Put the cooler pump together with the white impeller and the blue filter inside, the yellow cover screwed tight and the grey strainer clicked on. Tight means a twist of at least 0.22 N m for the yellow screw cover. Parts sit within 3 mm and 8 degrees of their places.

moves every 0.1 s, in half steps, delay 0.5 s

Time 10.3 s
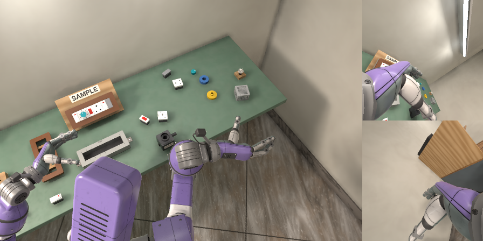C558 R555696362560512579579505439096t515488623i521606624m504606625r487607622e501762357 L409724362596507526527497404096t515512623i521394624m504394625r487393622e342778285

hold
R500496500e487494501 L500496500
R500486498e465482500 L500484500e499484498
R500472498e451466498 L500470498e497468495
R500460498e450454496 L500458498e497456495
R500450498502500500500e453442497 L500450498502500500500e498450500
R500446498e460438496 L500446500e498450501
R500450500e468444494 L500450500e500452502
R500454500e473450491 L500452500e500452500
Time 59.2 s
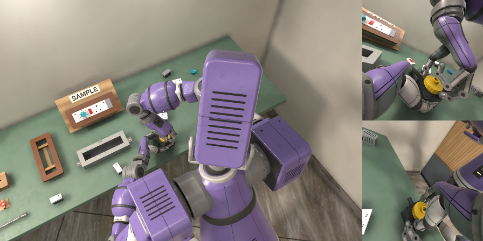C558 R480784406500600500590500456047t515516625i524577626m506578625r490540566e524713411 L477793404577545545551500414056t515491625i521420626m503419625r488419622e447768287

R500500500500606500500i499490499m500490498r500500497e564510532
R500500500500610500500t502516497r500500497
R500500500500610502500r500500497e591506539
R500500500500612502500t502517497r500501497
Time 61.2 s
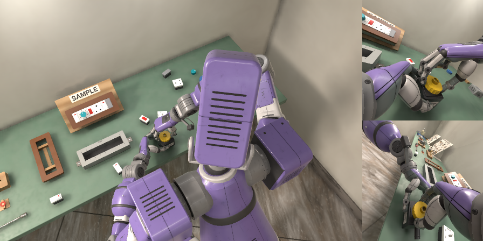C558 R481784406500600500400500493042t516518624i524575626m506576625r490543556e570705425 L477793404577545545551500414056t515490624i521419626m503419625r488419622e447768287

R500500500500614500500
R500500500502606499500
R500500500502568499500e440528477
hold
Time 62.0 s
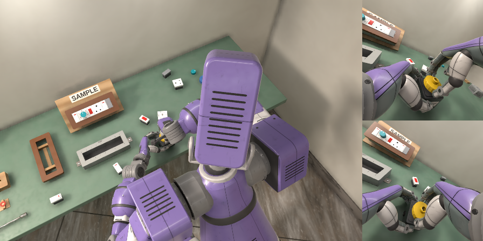C558 R480784406499600499478500598042t516518624i524574626m506576625r490543556e553730418 L477793404577545545551500414056t516490624i521419626m503419625r488419622e447768287

R502500500500498500500t500504500i500498500m500498500 Lt500469494m501510498
R500498500500496500500t500499500i500501500m500501500
R500498500500494500500t500499500i500501500m500501500
R500496500500484500500t500499500i500502500m500502500
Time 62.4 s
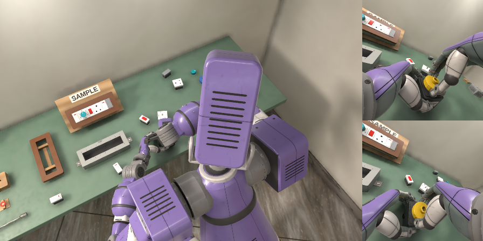C558 R480784406500600500490500599042t516518624i524574626m506576625r490543556e549730417 L477793404577545545551500414056t516490624i521419626m503419625r488419622e447768287

R500498500500448500500t500498500i500503500m500503500
R500500500500412500500t500496500i500506500m500505500r500499502e573458528
R502500500500392500500t499496500i499505500m500503500r500499505
R502500500500388500500t499498500r500499505e587444524
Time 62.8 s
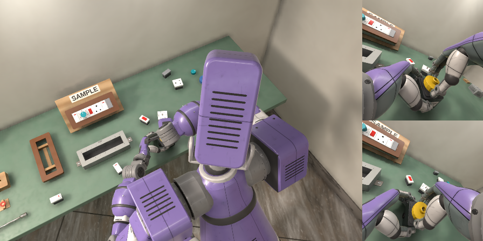C558 R480784406500600500488500599046t516516625i525576626m506577626r490543556e549730417 L477793404577545545551500414056t515490624i521419626m504419625r488419622e447768287

R502500499498386500500t499500500i499500500r500499506
R500500498498390501500r500499505e546436513
R500498500497410503500r500499504e516430510
R500498502498430501500t500501500
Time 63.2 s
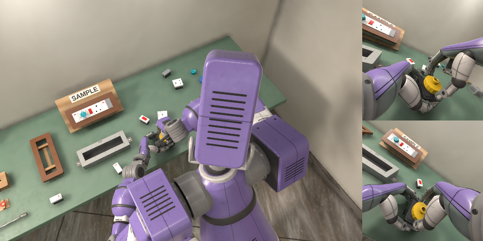C558 R480784406500600500446500584053t516512625i525580626m506581626r490542557e557725420 L477793404577545545551500414056t515490624i521419625m504419625r488419622e447768287

R498498500498440500500e474432504
R500500502500442500500
R499498506500450502500e477470501
R497500503500452502500e500520500
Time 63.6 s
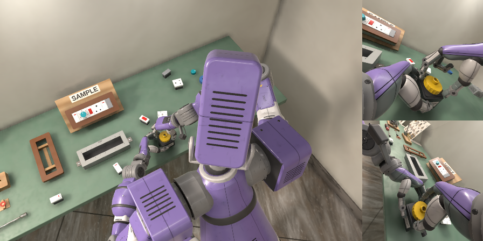C558 R481784406501600501402501519055t515512625i523581626m506581626r490541564e571713424 L477793404577545545551500414056t515490624i521419625m504419625r488419622e447768287

R499500498500452500500e506554500
R500498498500452500500e509566496
R502502500500440500500e493570494
R501500502500414500500
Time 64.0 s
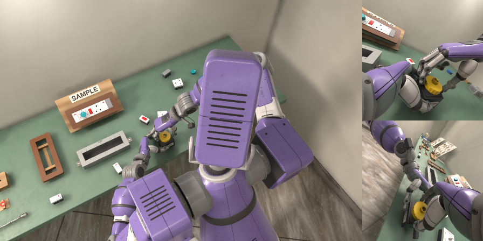C558 R481784406500600501403501476054t515512625i523581626m506581626r490540566e567699425 L477793404577545545551500414056t515490624i521420625m504419625r488419622e447768287

R498502500500394500500
R496500499500388500500
R499500498500388498500e395506476
R500500498502386499500
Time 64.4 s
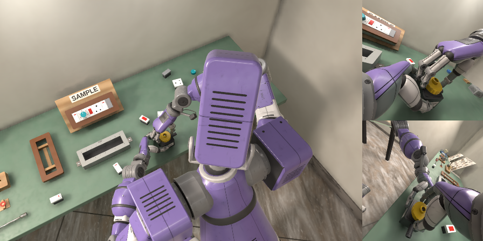C558 R481784406500600500417500444054t515512625i523581626m506581626r490540566e568707425 L477793404577545545551500414056t515490624i521420625m504419625r488419622e447768287

R500500502502388499500e396490464
R500502502502386499500e400482461
R498500501504388499500
R500500502504386499500e431478462
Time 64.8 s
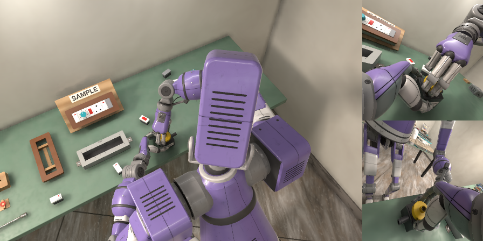C558 R481784406499600499478499403054t515512625i523581626m506581626r490540566e555717423 L477793404577545545551500414056t515491624i521420625m504419625r488419622e447768287

R500498502504408499500
R500498502504448499500
hold
hold
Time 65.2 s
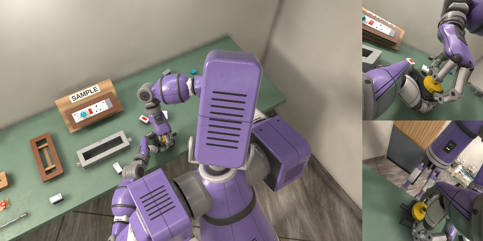C558 R481784406499600498556499417054t515512625i523581626m506581626r490540566e534716416 L477793404577545545551500414056t515491624i521420625m504419625r488419622e447768287

hold
R498500501500502500500t500505500i500495500m500494500
hold
R500502500500504500500i500495500m500494500
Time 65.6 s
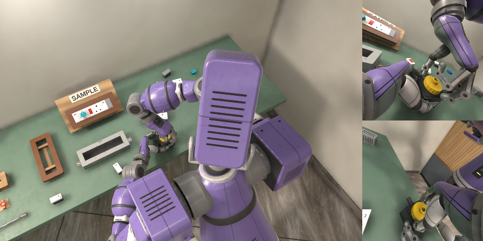C558 R481784406500600499590500457054t515512625i523581626m506581626r490540566e524712411 L477793404577545545551500414056t515491624i521420625m504419625r488419622e447768287

Rt500504500m500499500
R500502500500508500500t500503499i500497499m500497499
R500502500500520500500t501510498i500494499m500494498r500500498
R500502500500556500500t501516497i499491498m500491497r500500497
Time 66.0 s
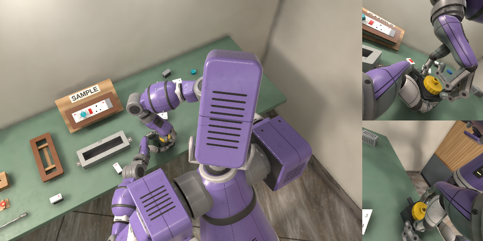C558 R480784406500600500590500456049t515515625i523579626m506578626r490540566e524712410 L477793404577545545551500414056t515491624i521420625m504419625r488419622e447768287

R500500500500590500500t502517497r500500497e545508528
R500500502500606500500t502518497i499490499m499490498r500500497
R500500502500612502500i499491499m499491498r500500497e583506541 Lt502469494m501510498r499504499
R500500502500612502500
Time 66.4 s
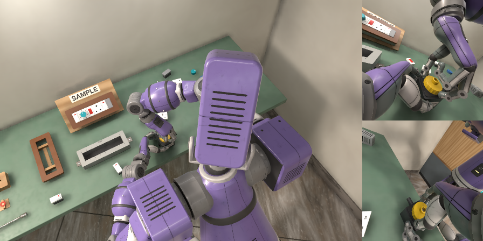C558 R480784406500600500587500452045t515516624i524576626m506576626r490540566e524713411 L477793404577545545551500414056t515490624i521420625m504419625r488419622e447768287

R500500502500614502500t502517497i499490498r500501497e604500536
R500500500500612502500
R501500502500610502500e601488523
R501500502498606501500r500501498
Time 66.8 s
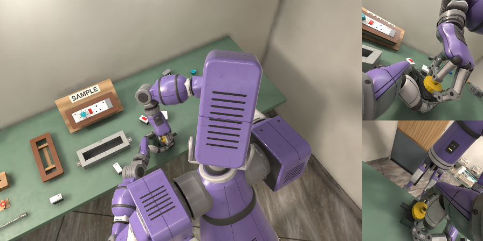C558 R480784406500600501542500409043t515518624i524576626m506576625r490540562e533715415 L477793404577545545551500414056t515490624i521419625m504419625r488419622e447768287

R500500502500602502500e567456512
R500500502500584502500
R502498500500562502500r500501499e517446504
R500500500501550502500
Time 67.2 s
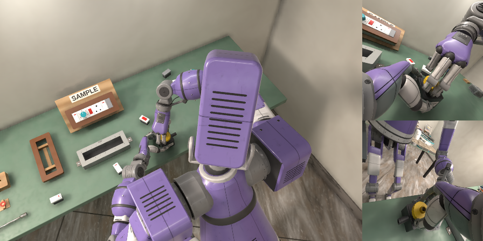C558 R480784406500600501462501408043t515518624i524576625m506576625r490541558e553715423 L477793404577545545551500414056t515490624i521419625m504419625r487419621e447768287

R500500500502548500500e485440501
R502500499498546500500
R502500499498552500500
R500500498500562500500
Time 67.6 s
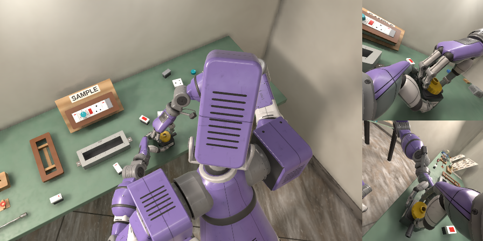C558 R480784406500600500413500451043t516518624i524576625m506575625r490542557e567708425 L477793404577545545551500414056t515490624i521419625m504419625r487419621e447768287

R500500500500568500500
R500500502500580500500e506566493
R500500502500598500500
R500498502502610500500e451562488
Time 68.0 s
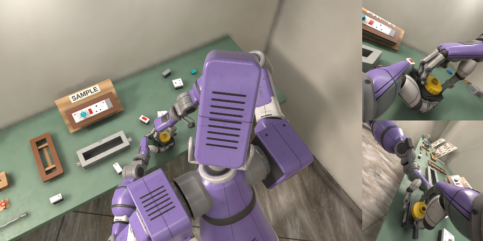C558 R481784406500600500401500483043t516518624i524576625m506575625r490543556e566698425 L477793404577545545551500414056t515490624i521419625m504419625r487419621e447768287

R500500500502612500500
R500500500502616500500e411552476
R500498500500614500500
R500498500500584498500
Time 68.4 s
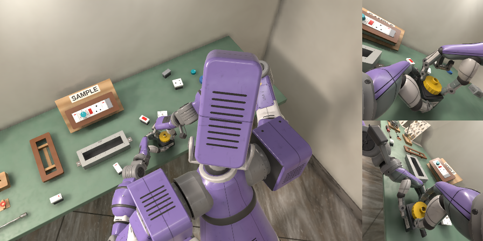C558 R481784406501600499407501536043t516518624i524575625m506575625r490543556e570710425 L477793404577545545551500414056t515490624i521419625m504419625r487419621e447768287

R500500498501540496500
hold
R502498500
hold
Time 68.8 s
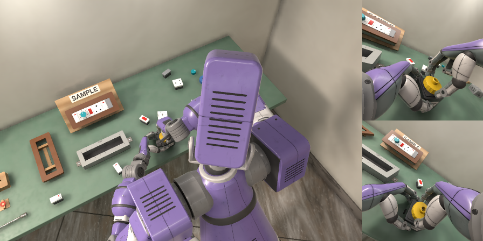C558 R480784406499600499463500593043t516517624i524575625m506575625r490543556e557723421 L477793404577545545551500414056t515490624i521419625m504419625r487419621e447768287

hold
Rt500512498i499493499m500494499
R500498500502498500500t500504500i500498500m500498500
R500500500502494500500t500499500i500501500m500501500
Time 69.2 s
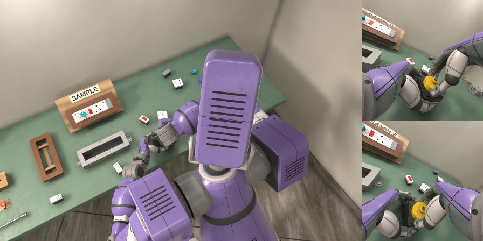C558 R480784406500600500489500599043t516517624i524575625m506575625r490543556e549728418 L477793404577545545551500414056t515490624i521419625m504419625r487419621e447768287

R500500500500484500500t500499500i500501500m500501500 Lt501469494m500510498r501504500
R500500500500450500500t500499500i500502500m500502500e538472520
R500500500500414500500t500498500i500503500m500503500
R502500500500396500500t499496500i500504500m500505500r500499502e583450529
R502500500500392500500r500499505
R502500499498392500500t499499500r500499505e572444516
